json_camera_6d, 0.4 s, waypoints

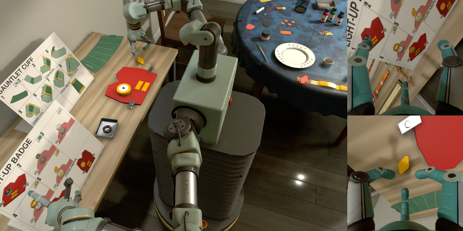R -193 -355 1560, 2 62 78, -97 20 -14, 47, tips 0 -32 133, 28 16 132, -27 16 133. L -382 292 912, -60 7 80, 73 -36 58, 142, tips 0 82 147, 71 -41 147, -71 -41 147. Base. Camera 1876, -1 -62 -78
{"right": {"position": [-0.193, -0.355, 1.560], "rotation": [0.248, 0.755, -0.607, -0.969, 0.205, -0.141], "gripper": 0.047, "thumb": [0.000, -0.032, 0.133], "index": [0.028, 0.016, 0.132], "middle": [-0.027, 0.016, 0.133]}, "left": {"position": [-0.382, 0.292, 0.912], "rotation": [-0.330, -0.930, -0.162, 0.732, -0.360, 0.578], "gripper": 0.142, "thumb": [0.000, 0.082, 0.147], "index": [0.071, -0.041, 0.147], "middle": [-0.071, -0.041, 0.147]}, "base": [0.000, 0.000, 0.000]}

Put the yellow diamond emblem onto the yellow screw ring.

{"right": {"position": [-0.191, -0.307, 1.620], "rotation": [0.403, 0.711, -0.576, -0.915, 0.326, -0.237], "gripper": 0.047, "thumb": [0.000, -0.032, 0.133], "index": [0.028, 0.016, 0.133], "middle": [-0.027, 0.016, 0.133]}, "left": {"position": [-0.382, 0.292, 0.912], "rotation": [-0.329, -0.930, -0.163, 0.732, -0.360, 0.579], "gripper": 0.142, "thumb": [0.000, 0.082, 0.147], "index": [0.071, -0.041, 0.147], "middle": [-0.071, -0.041, 0.147]}, "base": [0.000, 0.000, 0.000]}
